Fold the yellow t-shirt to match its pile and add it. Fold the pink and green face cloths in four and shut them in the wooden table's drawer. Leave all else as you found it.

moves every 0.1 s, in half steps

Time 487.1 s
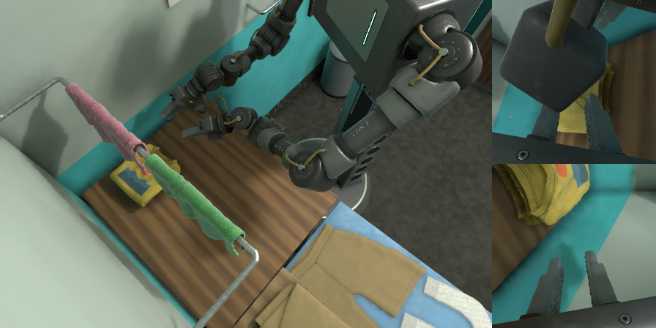C563 R426739419423553465462417458025e523720492 L447739400409541499537583541025e543696344

R500458500e500458500 L500458500e500458500
R500456500e500458500 L500458500e500458500
R500458500e500458500 L501458501e500460500
R500460500e500458500 L500460500e500460500
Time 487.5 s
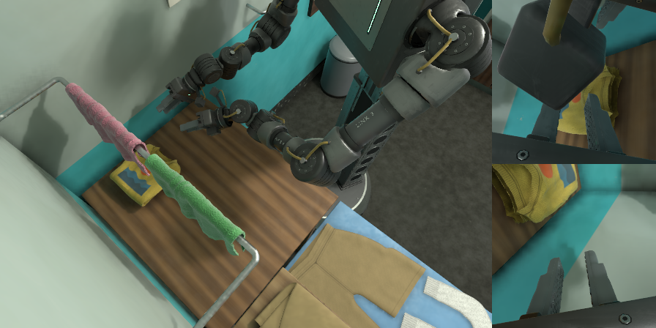C563 R426730419423553465462417458025e523711492 L447730400409541499537583541025e543687344

R500464500e501458499 L500464500e501462501
R500474500e501462499 L500476500e503466506
L500488500
hold
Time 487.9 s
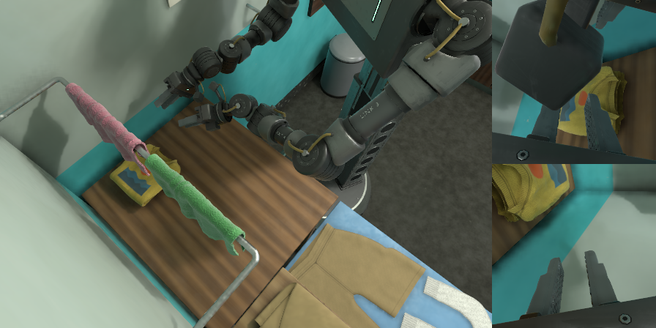C563 R426725419423553465462417459025e523703492 L447724400409541499537583541025e544681345

hold
hold
hold
B500500501
